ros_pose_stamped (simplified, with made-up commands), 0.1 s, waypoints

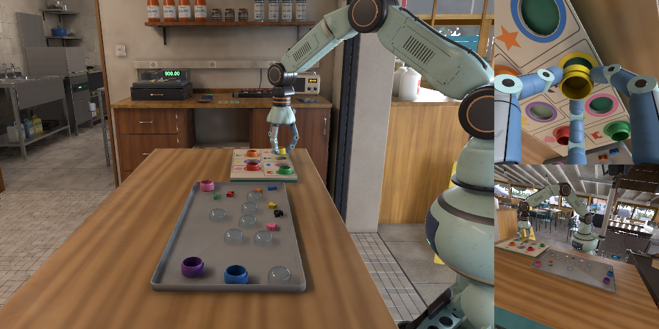R 542 -227 53, 1 0 -100, -77 63 0, 34, tips 0 -26 146, 22 12 146, -21 12 146. Base. Camera 177 991 389, 36 -89 -30, -93 -37 -1
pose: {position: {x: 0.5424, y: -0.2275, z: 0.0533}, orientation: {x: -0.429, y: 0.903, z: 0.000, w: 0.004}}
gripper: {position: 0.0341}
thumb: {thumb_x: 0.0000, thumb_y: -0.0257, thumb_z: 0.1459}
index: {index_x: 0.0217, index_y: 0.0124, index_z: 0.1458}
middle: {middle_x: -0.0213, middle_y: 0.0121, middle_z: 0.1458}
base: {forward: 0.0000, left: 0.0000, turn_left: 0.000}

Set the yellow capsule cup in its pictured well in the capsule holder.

pose: {position: {x: 0.5423, y: -0.2270, z: 0.0534}, orientation: {x: -0.426, y: 0.905, z: 0.005, w: 0.005}}
gripper: {position: 0.0195}
thumb: {thumb_x: 0.0000, thumb_y: -0.0193, thumb_z: 0.1436}
index: {index_x: 0.0126, index_y: 0.0073, index_z: 0.1418}
middle: {middle_x: -0.0124, middle_y: 0.0069, middle_z: 0.1419}
base: {forward: -0.0004, left: 0.0003, turn_left: 0.000}
